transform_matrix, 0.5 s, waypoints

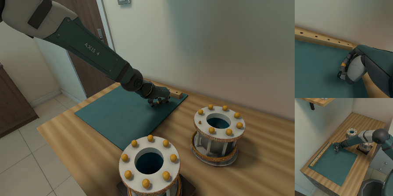R 733 64 10, 8 26 -96, 96 -29 0, 3, tips 18 33 106, 18 58 108, 7 44 69. Base. Camera 403 -362 425, 44 70 -57, 79 -61 -13
matrix: 0.282 0.956 0.082 0.733 0.919 -0.294 0.264 0.064 0.276 0.001 -0.961 0.010; gripper: 0.003; thumb: 0.018 0.033 0.106; index: 0.018 0.058 0.108; middle: 0.007 0.044 0.069
base: 0.000 0.000 0.000

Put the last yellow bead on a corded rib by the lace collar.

matrix: 0.169 0.986 0.014 0.732 0.971 -0.168 0.172 0.062 0.172 -0.015 -0.985 0.014; gripper: 0.000; thumb: 0.018 0.035 0.106; index: 0.019 0.055 0.107
base: 0.001 0.000 0.001
